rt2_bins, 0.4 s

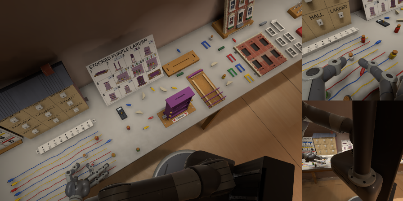R 652 118 100, 34 -78 -52, -94 -30 -15, 27, tips 0 -27 176, 30 124 157, 0 24 178, -30 125 157. Base. Camera 277 131 1300, 12 -37 -92, -95 -31 0

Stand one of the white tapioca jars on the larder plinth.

0 129 130 119 104 158 150 209 128 128 128 128 128 128 128 128 128 128 128 128 128 128 128
